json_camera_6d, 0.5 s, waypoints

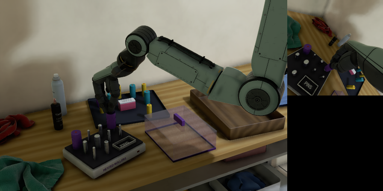R -108 35 1225, 3 90 44, -79 -25 56, 0, tips 20 50 148, 30 61 150, 8 61 149, -13 48 79. Base. Camera 691, -3 -90 -44
{"arm": {"position": [-0.108, 0.035, 1.225], "rotation": [-0.612, 0.365, -0.702, -0.791, -0.245, 0.561], "gripper": 0.000, "thumb": [0.020, 0.050, 0.148], "index": [0.030, 0.061, 0.150], "middle": [0.008, 0.061, 0.149], "ring": [-0.013, 0.048, 0.079]}, "base": [0.000, 0.000, 0.000]}

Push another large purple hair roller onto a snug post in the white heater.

{"arm": {"position": [-0.104, 0.066, 1.239], "rotation": [-0.612, 0.366, -0.701, -0.790, -0.243, 0.563], "gripper": 0.000, "thumb": [0.020, 0.057, 0.146], "index": [0.030, 0.056, 0.148], "middle": [0.008, 0.058, 0.148], "ring": [-0.013, 0.049, 0.073]}, "base": [0.000, 0.000, 0.000]}
